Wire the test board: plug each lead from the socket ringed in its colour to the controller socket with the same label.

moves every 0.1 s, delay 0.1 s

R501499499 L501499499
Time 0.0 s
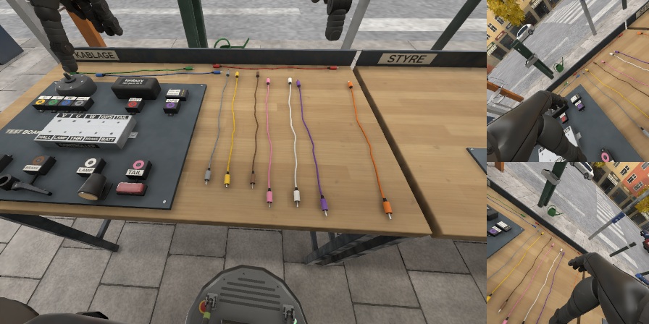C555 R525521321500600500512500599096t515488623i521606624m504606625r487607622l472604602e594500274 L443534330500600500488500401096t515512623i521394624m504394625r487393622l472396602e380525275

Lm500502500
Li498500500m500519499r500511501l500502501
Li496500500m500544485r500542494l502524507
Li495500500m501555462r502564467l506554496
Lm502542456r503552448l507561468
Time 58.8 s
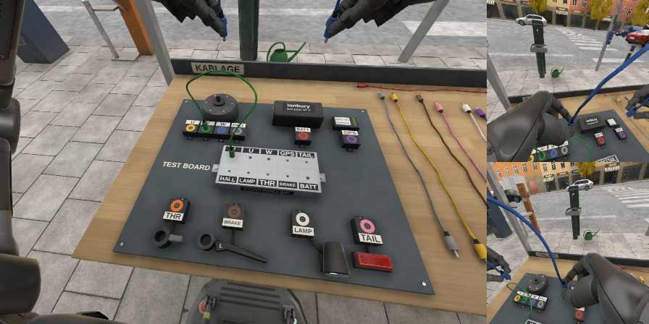C555 R535531335434574512518500598001t514536624i516559626m507545564r490543557l478542551e621527263 L490531340566575497496500400001t513464625i516441626m507455563r490457556l478458551e398548301

B474523500
B486513499
hold
hold
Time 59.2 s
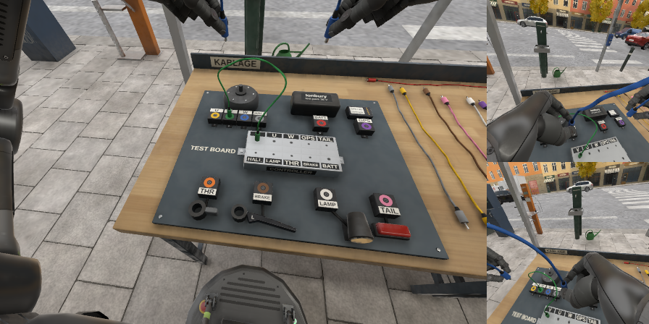C555 R536530336434574513518499598001t514536624i516559626m507545564r490543557l478542551e624527265 L491531341567574498496501400001t513464625i516441626m507455563r490457556l478458551e402548305

hold
Rt503510497l501499500 L498498498
hold
hold
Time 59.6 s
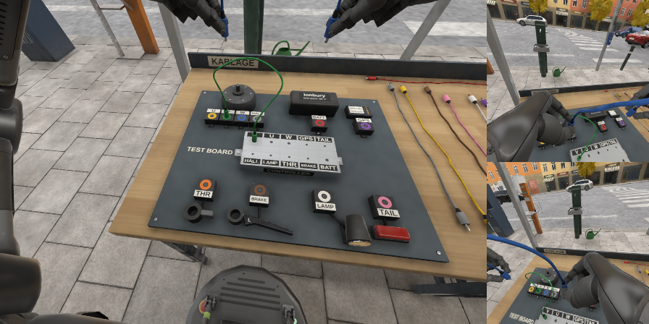C555 R535531336434574512518500598001t514536624i516559626m507545564r490543557l478542551e622527263 L491531341567575497496500400001t513464625i516441626m507455563r490457556l478458551e399548303

hold
hold
hold
R500499499
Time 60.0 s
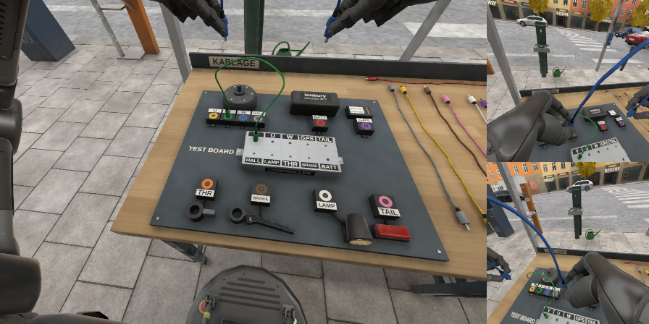C555 R535530336434574512518500598001t515536624i516559626m507545564r490543557l478541551e623527264 L491531341567574497496500400001t513464625i516441626m507455563r490457556l478458551e400548303

hold
hold
hold
Rt501510497
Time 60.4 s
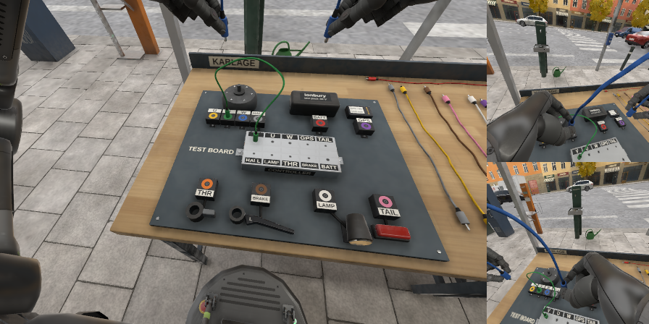C555 R535530336434574512518500598001t515536624i516559626m507545564r490543557l478541551e623527264 L491531341567574497496500400001t513464625i516441626m507455563r490457556l478458551e400548303

hold
hold
R496510495500506499500 L496512500
R493521492499512499500 L491525501i501508498r500500501l500501501
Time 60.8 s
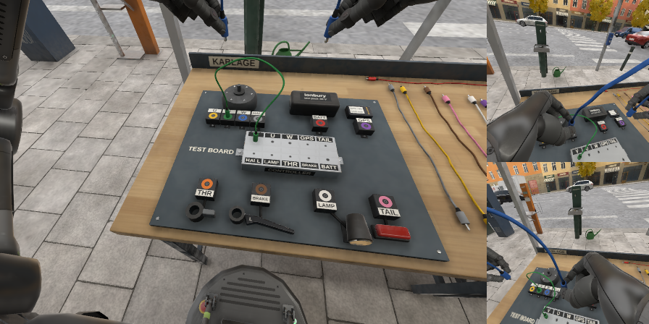C555 R535531336434574513519500598001t515536624i516559626m507545564r490543557l478541551e623527264 L491531341567574497496500400001t513464625i516441626m507455563r490457556l478458551e400548303

R490531490499516499500t500509497i500492497m500499501r500499500l500500501 L487537503500501500500i501507498m500500501
R489535490499517499500r500499501 L485543504
R490538491499514499500i501492498 L484550504500501500500t501492498m500501502r500500501l501500501
R493538493499511499500t501508498m500500501l501500501e494502510 L484552504
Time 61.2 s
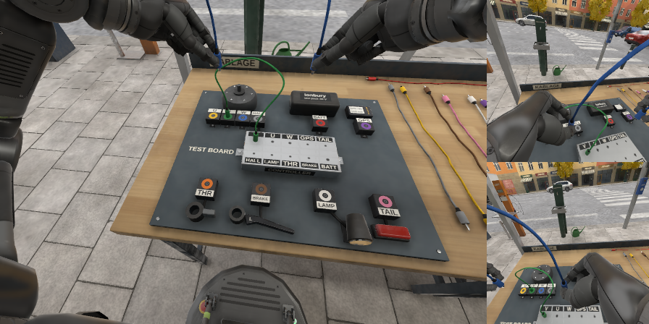C555 R532544333440576526540501592000t514536624i516559626m507544564r490542557l478541552e622527265 L486547343567574497495500400001t514463624i515440626m507455564r490457557l478459552e393557298

R497537496500507499500 L487550503500501500500
R499535497t501507498 L490545502
R500535498500501500500 L493539501
R500535499 L496530500
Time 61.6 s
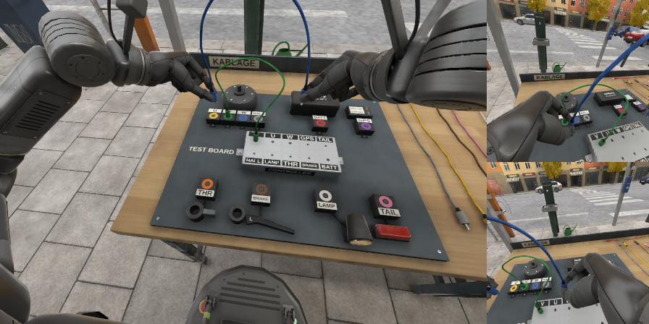C555 R531560332443576530547500588001t514536624i516559627m507544565r490542558l479541553e621530269 L481568344567574496493500400000t513463625i515440626m507456565r490457558l478459552e385567288

R500535499e502516504 L498517499
R500535499e501515503 Le497499497
R501532499
R501530499 L501498499
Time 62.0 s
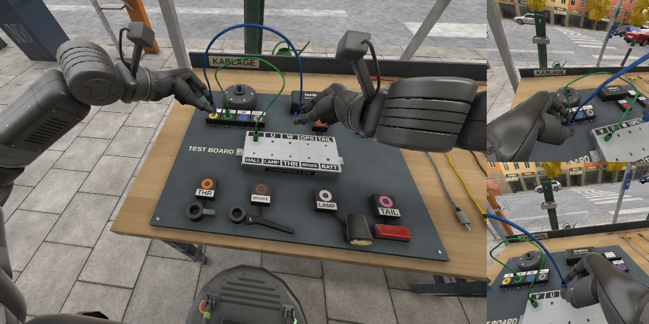C555 R530574332443576530548501588001t514536624i516559627m507544565r490542558l479541553e621537270 L480574344567574496493500400000t513463625i515440626m507456565r490457558l478459552e383570284

R501526499
R500520499
R500511499
hold
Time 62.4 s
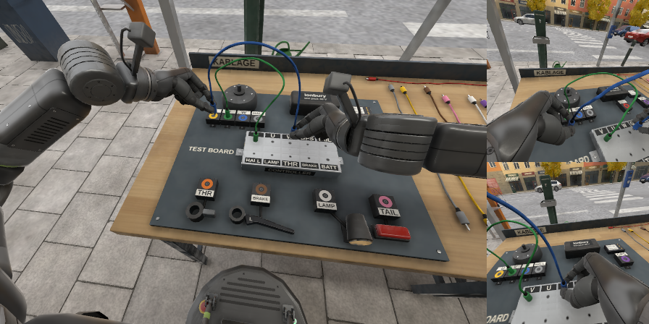C555 R530585332443576530548501588001t514536624i516559627m507544565r490542558l479541553e621543272 L480574344567574496494500400000t513463625i515440626m507456565r490457558l478459552e383570284

hold
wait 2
R500503500
R500506500
R501507499
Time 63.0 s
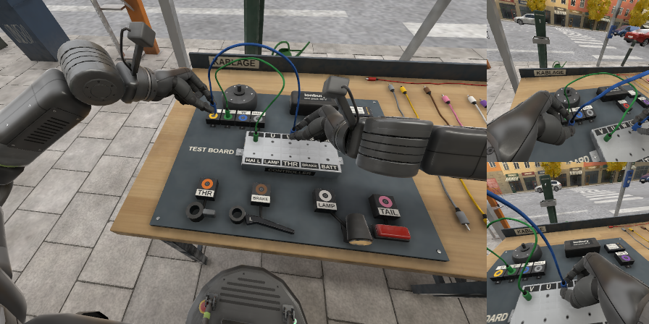C555 R531586332443576531548501588001t514536624i516559627m507544565r490542558l479541553e621545272 L480574344567574496494500400000t513463625i515440626m507456565r490457558l478459552e383570285

R501506499
R500506499
R500506499e499500501
hold
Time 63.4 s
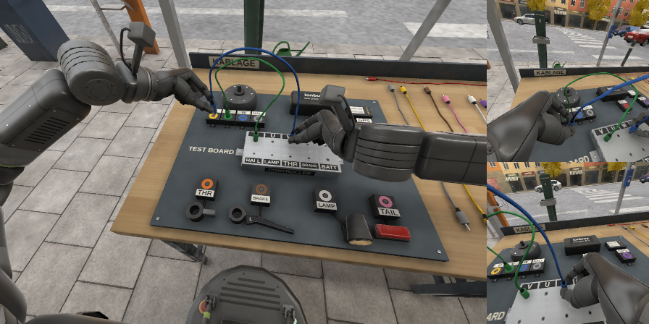C555 R531589332443576530548501588001t514536624i516559627m507544565r490542558l479541553e621547272 L480574344567574496494500400000t513463625i515440626m507456565r490457558l478459552e383570285

Rt500508497i501491497m500500501r500500501
Rt500510497i501490497m499500500r500499500
R500501499t500511496i501489496m500500499r500500499l500500499
Rt500513496i502488496m500500498r500501498
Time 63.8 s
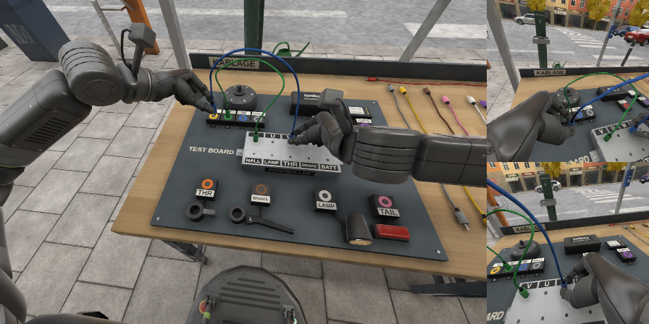C555 R531590332443576531548500588001t515536624i516559626m507544566r490542558l479541553e621546272 L480574345567574496494500400000t513463625i515440626m507456565r490457558l478459552e383570285

Rt500514496i502487496
R500501498t501519493i503481493
R500502498501501500500t502521492i504479492l500501499
R501503498i504478491m500501499r500500499
